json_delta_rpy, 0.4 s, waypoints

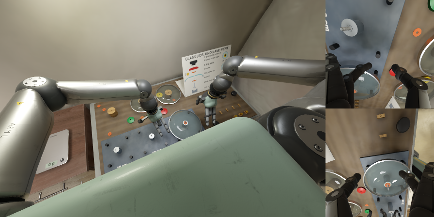R 335 -382 144, 1 9 -100, -100 9 -1, 90, tips 0 -54 145, 23 101 130, 0 53 147, -23 103 129. L 396 -107 98, 1 -15 -99, 99 11 -1, 46, tips 0 37 145, 23 -99 132, 0 -26 147, -23 -102 129. Base. Camera 115 -28 732, 47 -20 -86, -38 -92 0

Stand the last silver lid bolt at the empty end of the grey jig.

{"right": {"position": {"x": 11.8, "y": -1.3, "z": 13.3}, "rotation": {"roll": -0.1, "pitch": 0.2, "yaw": 0.2}, "thumb": {"thumb_x": 0.0, "thumb_y": 0.1, "thumb_z": 0.1}, "index": {"index_x": 0.0, "index_y": 1.7, "index_z": -1.4}, "middle": {"middle_x": 0.0, "middle_y": 0.3, "middle_z": -0.5}, "ring": {"ring_x": 0.0, "ring_y": 0.2, "ring_z": -0.5}}, "left": {"position": {"x": 82.2, "y": 60.8, "z": 3.8}, "rotation": {"roll": -4.2, "pitch": 0.3, "yaw": 11.3}, "grip": 0.19, "thumb": {"thumb_x": 0.0, "thumb_y": -14.8, "thumb_z": 0.0}, "index": {"index_x": 0.0, "index_y": -3.9, "index_z": -3.7}, "middle": {"middle_x": 0.0, "middle_y": 6.8, "middle_z": 0.1}, "ring": {"ring_x": 0.0, "ring_y": 0.1, "ring_z": 0.0}}, "base": {"forward": 0.0, "left": -0.1, "turn_left": 0.0}}
